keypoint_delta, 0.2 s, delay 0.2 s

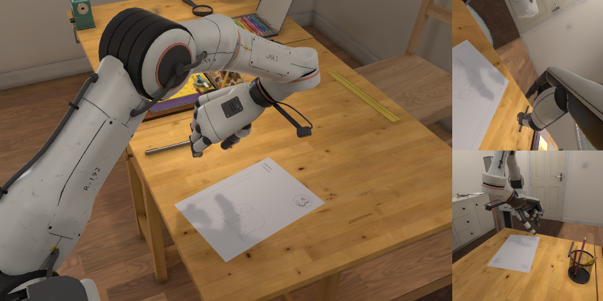R -29 739 888, -23 87 44, -89 -1 -45, 28, tips 22 32 177, 22 100 178, 9 61 105, -14 57 94, -30 55 84. Camera 864, 0 64 77, 100 0 0

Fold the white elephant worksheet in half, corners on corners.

R485521453505526428528523434t500503500i499497500m500501501r500500500l501500500
